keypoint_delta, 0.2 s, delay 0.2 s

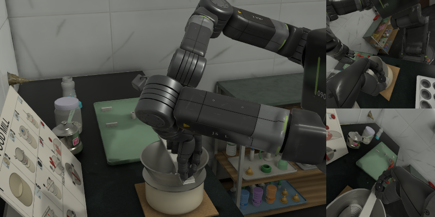R -1 437 843, 0 100 0, -34 0 94, 18, tips 14 30 124, 23 64 125, 6 64 125, -10 43 56, -22 42 51. L 47 436 653, 0 100 0, -40 0 -92, 19, tips 15 -29 124, 23 -63 125, 6 -63 125, -10 -43 56, -22 -42 51. Base. Camera 589, 0 41 91, 100 1 0

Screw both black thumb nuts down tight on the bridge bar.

R500499501501500494499501503t500499500i500502500m500502500r500500500l500500500 L500500500498500497502500505t500501500i500498500m500498500r500500499l500500500 B500500500
